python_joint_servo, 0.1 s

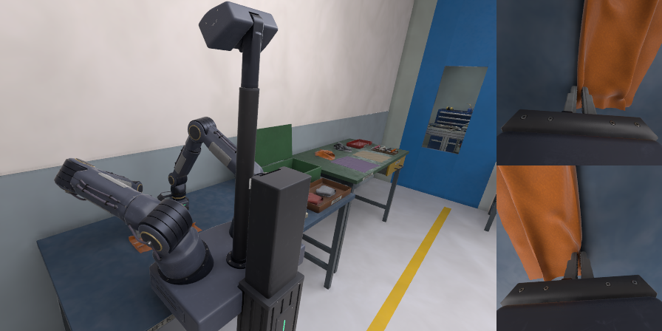R joints -27 66 -27 89 10 36 -79, 499 -97 813, -4 0 -100, 99 -9 -4, 6. L joints 17 70 37 85 -69 61 -39, 512 111 813, -5 0 -100, -100 2 5, 9. Torso joints 570. Base. Camera -515 498 1523, 65 -68 -33, -71 -70 6
right.servo_j([-0.470, 1.154, -0.471, 1.547, 0.179, 0.621, -1.387])
right.gripper.move(0.006)
left.servo_j([0.292, 1.223, 0.644, 1.491, -1.202, 1.057, -0.673])
left.gripper.move(0.009)
torso.move(0.570)
base.move(0.000, 0.000, 0.000)

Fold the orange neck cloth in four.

right.servo_j([-0.469, 1.159, -0.470, 1.554, 0.178, 0.616, -1.386])
right.gripper.move(0.007)
left.servo_j([0.295, 1.225, 0.638, 1.500, -1.207, 1.048, -0.667])
left.gripper.move(0.005)
